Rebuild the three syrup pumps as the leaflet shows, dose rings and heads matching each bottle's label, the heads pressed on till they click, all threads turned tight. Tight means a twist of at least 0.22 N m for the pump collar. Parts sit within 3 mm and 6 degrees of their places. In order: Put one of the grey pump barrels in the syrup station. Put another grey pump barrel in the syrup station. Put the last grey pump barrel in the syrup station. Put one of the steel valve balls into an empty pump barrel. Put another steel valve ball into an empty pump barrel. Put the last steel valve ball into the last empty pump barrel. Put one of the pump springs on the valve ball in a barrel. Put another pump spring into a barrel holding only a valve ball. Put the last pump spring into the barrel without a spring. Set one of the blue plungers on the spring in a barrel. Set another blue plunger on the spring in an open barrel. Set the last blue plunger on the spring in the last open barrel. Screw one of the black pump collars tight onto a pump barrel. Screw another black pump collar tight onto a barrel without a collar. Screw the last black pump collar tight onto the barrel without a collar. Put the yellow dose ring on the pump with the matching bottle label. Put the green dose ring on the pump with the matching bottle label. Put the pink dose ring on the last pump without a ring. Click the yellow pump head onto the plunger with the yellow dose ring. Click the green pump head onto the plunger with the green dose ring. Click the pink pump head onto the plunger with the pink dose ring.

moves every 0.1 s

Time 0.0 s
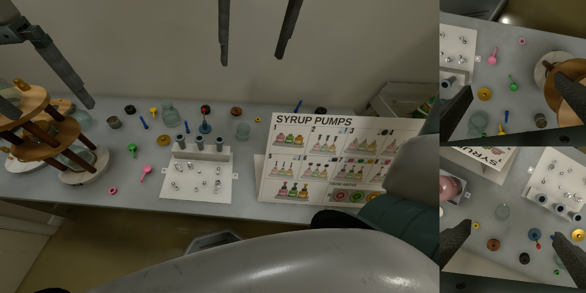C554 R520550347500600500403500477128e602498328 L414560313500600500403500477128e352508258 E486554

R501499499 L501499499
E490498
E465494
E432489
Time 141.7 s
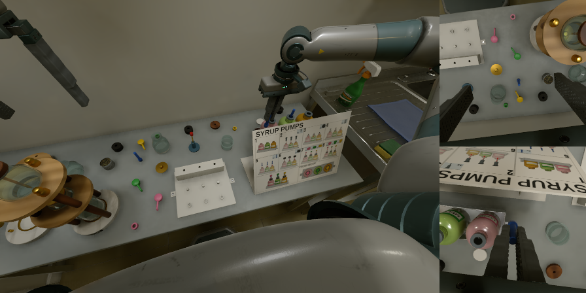C556 R553617363500600500402500480011e630538327 L412559311500600500403500475128e351508254 E485555

R559489530
R559489531
R559489531
R559489531e514502484
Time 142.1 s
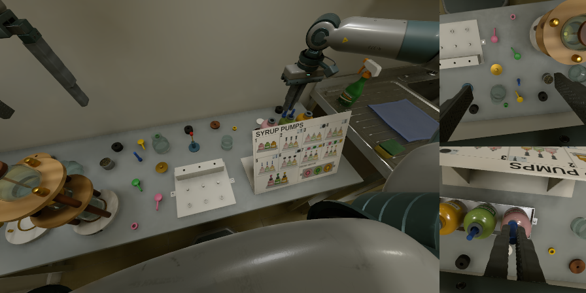C556 R571614372500600500402499480011e638541318 L412559311500600500403500475128e351507254 E485555

R559490531
R559490531
R559491531
R558495532
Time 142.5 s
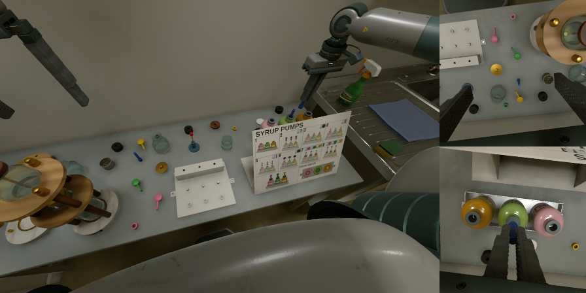C556 R594611384499600499402499480011e642542314 L412559311500600500403500475128e351507254 E485555

R556502530
R547513525e497504505
R535523518e497505505
R520527511e497507505
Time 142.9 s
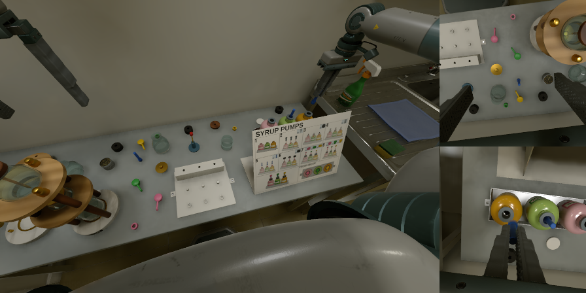C556 R611614393499600499402499480011e642543314 L412559311500600500403500475128e350507254 E485555

R509526505e497507505
R503518501
hold
hold
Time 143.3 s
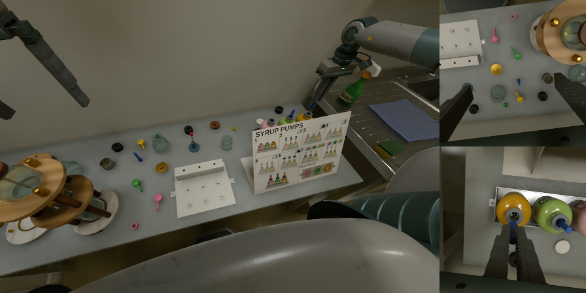C556 R613622394500600500402500480011e642545314 L412560311500600500403500475128e350508254 E485555

hold
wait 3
R497498499
hold
hold
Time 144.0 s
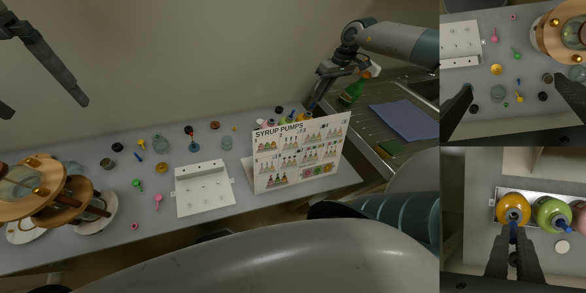C556 R613622394500600500402500480011e642545314 L412560311500600500403500475128e350508254 E485555

hold
hold
R500509496
R500519493
R501524493
